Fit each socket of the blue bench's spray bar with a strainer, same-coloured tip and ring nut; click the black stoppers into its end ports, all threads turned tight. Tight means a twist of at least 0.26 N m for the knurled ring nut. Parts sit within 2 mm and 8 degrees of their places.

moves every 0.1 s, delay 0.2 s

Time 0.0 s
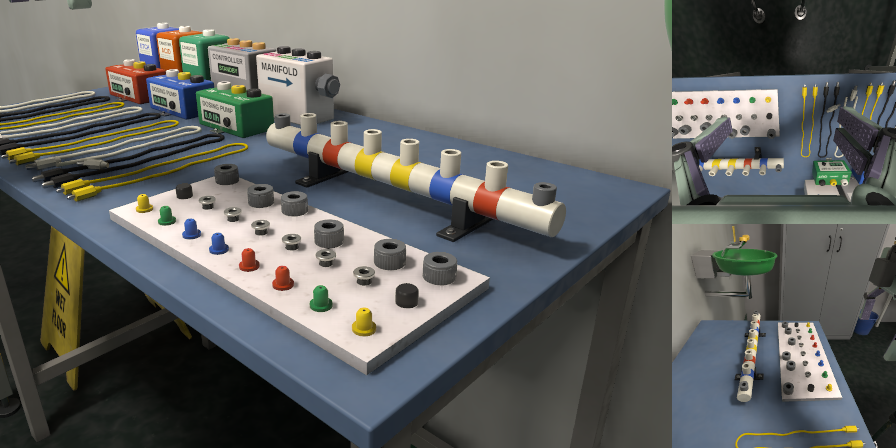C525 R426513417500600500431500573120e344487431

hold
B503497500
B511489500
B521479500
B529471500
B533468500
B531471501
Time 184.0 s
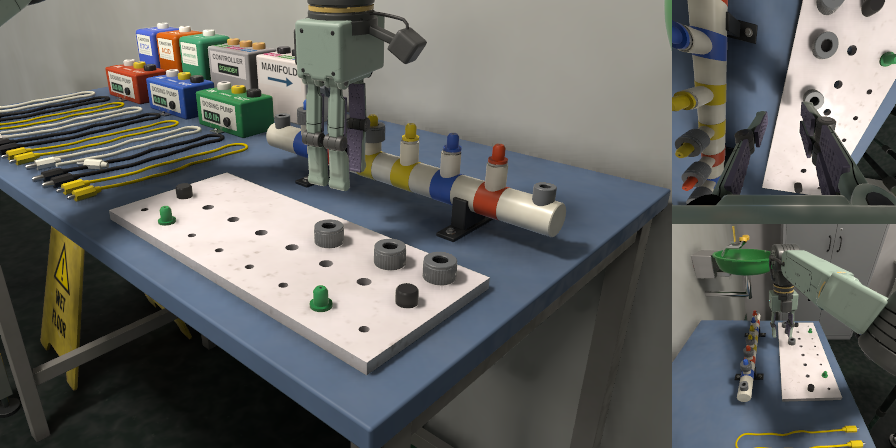C525 R500553402500600501453501412042e416499436

R495508485500460500500e501498499
R496505490500471500500e503507502
R498502494499484500500e503511503
R500501498499494500500e501507502
hold
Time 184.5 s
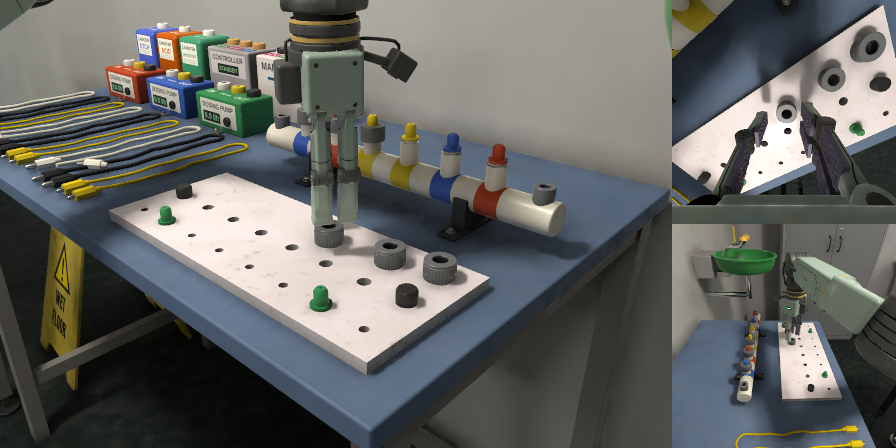C525 R496557392500600501526501403042e417500436

hold
R500509500
R500517500
R500517500
R500511500
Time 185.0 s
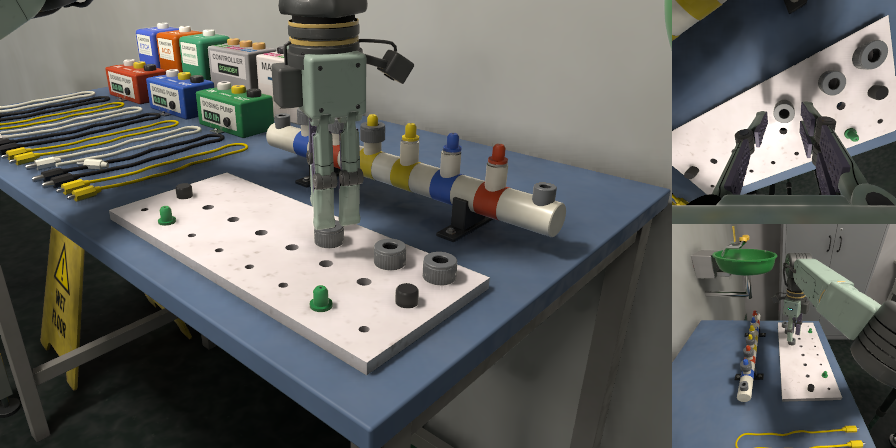C525 R496559392500600500531500405042e418502437

R500505500
hold
hold
R500500500500500500480
hold
hold
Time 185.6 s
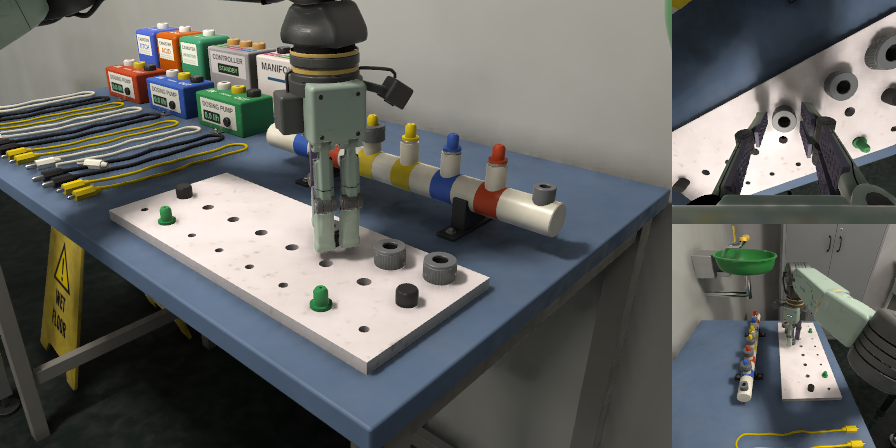C525 R496564392500600500531500405042e418505437

hold
hold
hold
hold
hold
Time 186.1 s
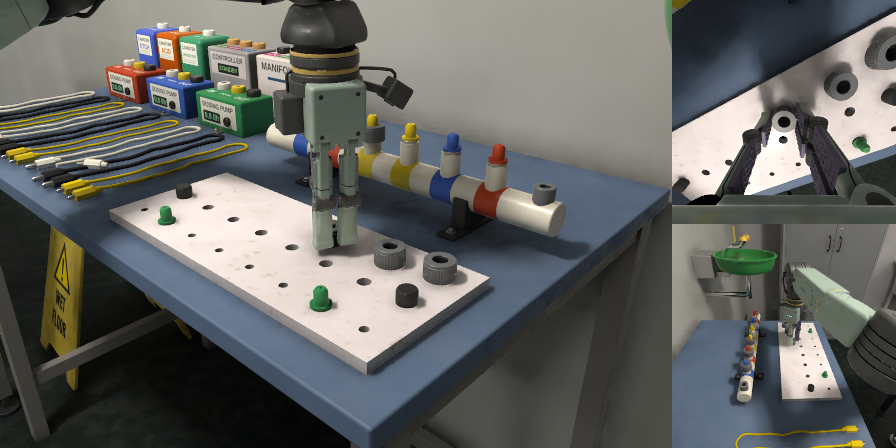C525 R496564392500600500531500405030e418505437

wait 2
R500496500
R501492501500499500500
R505489506500490500500
R510487512500478500500
R515483518500463500500
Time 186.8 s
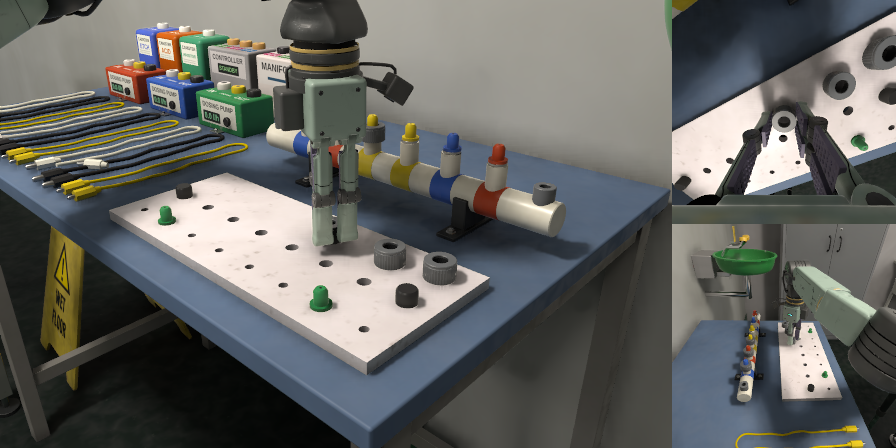C525 R496562392500600500531500405029e418504437

R517480521500453500500e506491495
R518479523501449500500e508497496
R518480523501448500500e509493494
R519480523501447500500e509488492
R518480523500447500500e511495494
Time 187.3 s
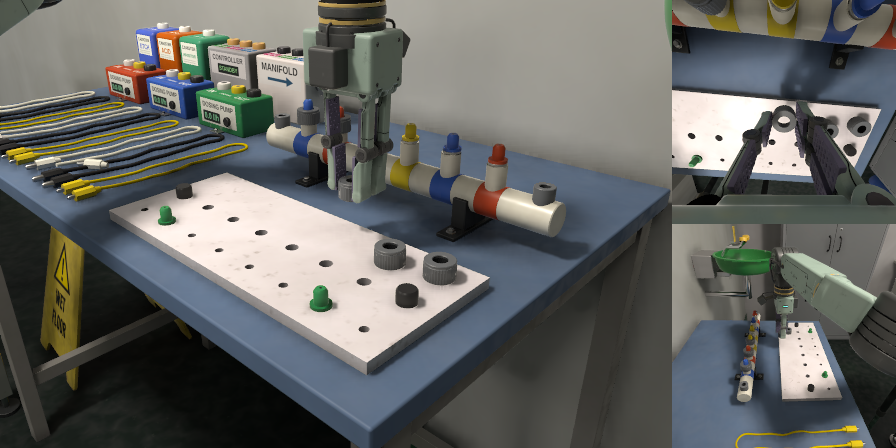C525 R505553402500600500587500452029e421499434

R519481524500447499500e512495493
R519482524501447499500e511491491
R518482522501446500500
R517484521500448500500
R514490518500458500500
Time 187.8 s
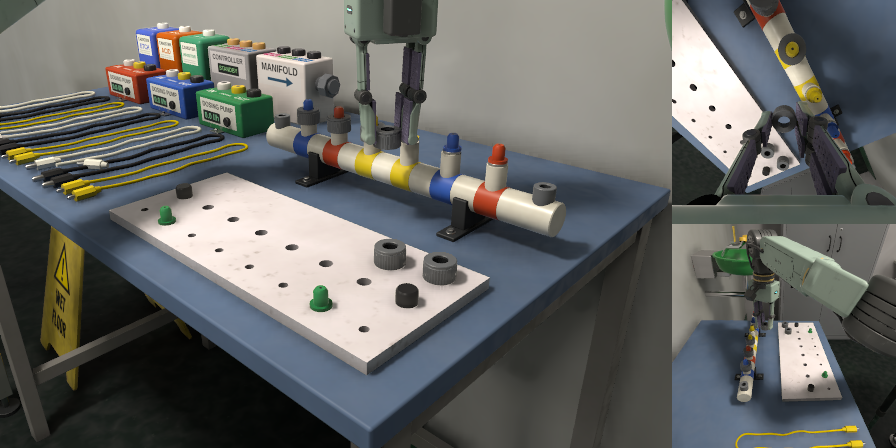C525 R514543414500600500590500543029e427494429

R511496514501468500500
R506507508501482500500
R502516503
R500515500
hold
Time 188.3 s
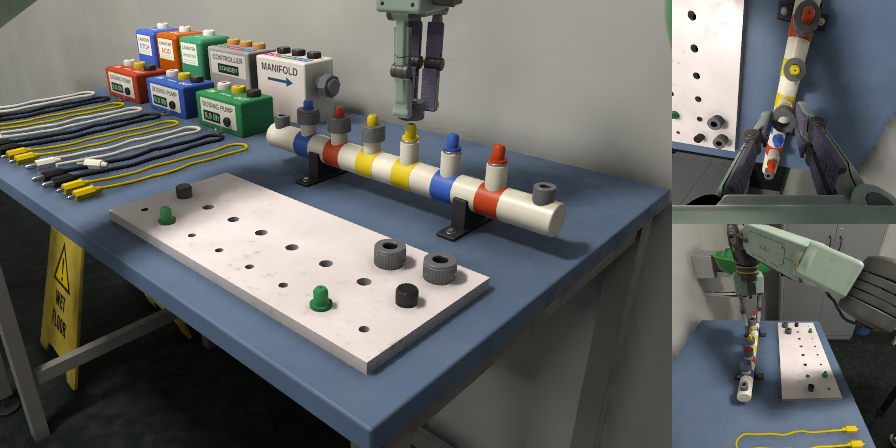C525 R520540421499600500553500585029e431492426

hold
hold
R500505500
R500509500
R500510500
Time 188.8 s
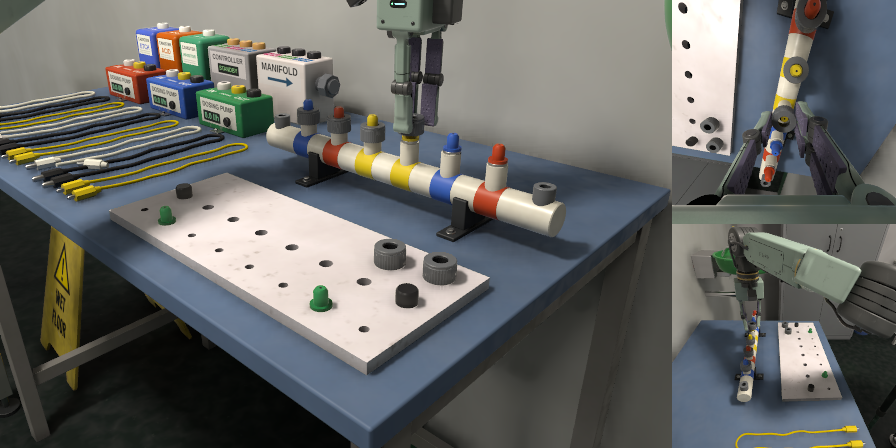C525 R520544421500600500553500585029e431493427

R500506500
hold
hold
hold
R500502501
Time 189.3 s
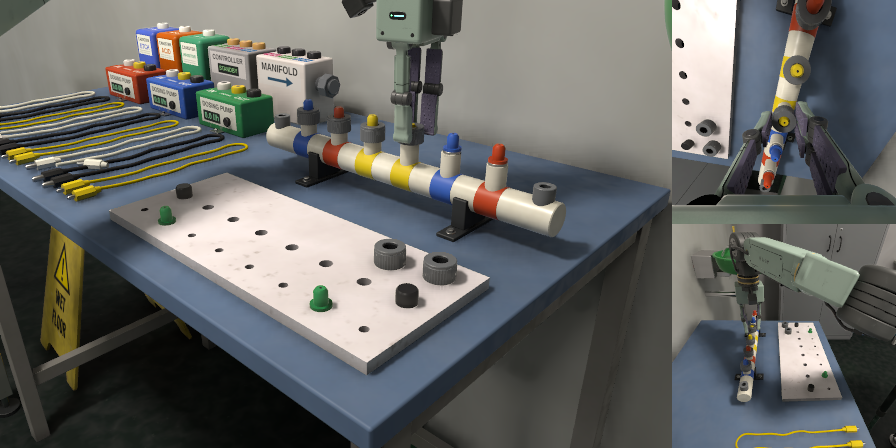C525 R520546421500600500553500585029e430494428

R499501501
R499501500
hold
R501501499
hold
R501500500
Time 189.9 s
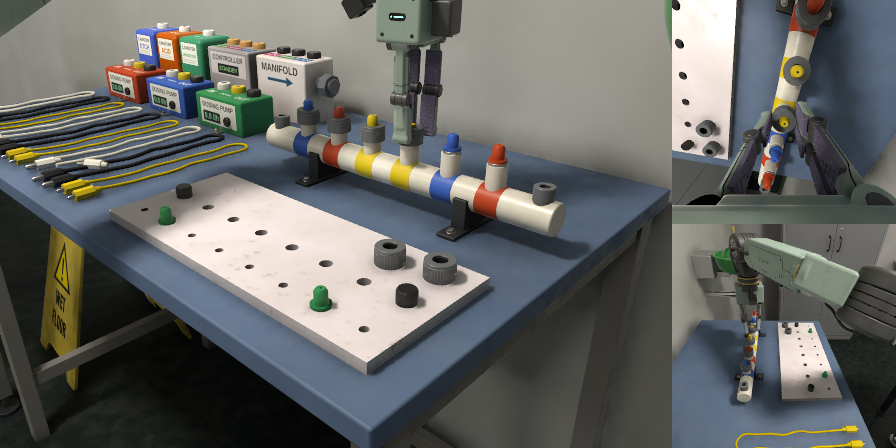C525 R520547421500600500553500585029e430494428

R500500501
hold
R499502500
R500504499
R500504500
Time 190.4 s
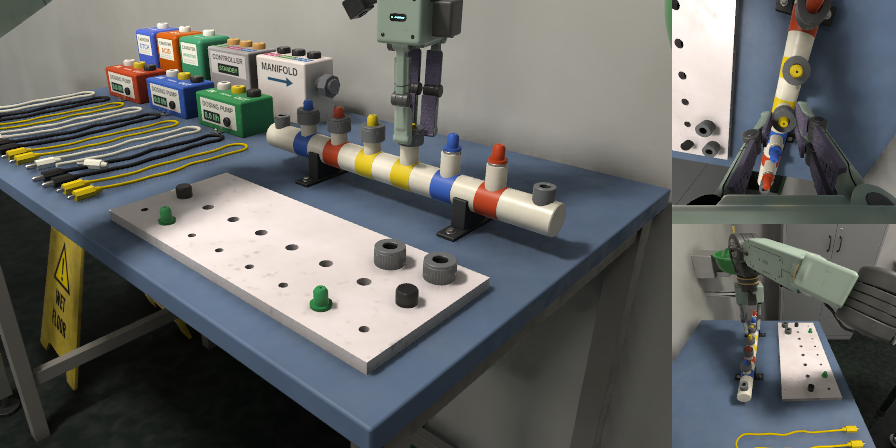C525 R520547421500600500553500585029e430494428

hold
hold
R500502499499522500500
R500502499499544500500
R500502499500556500500
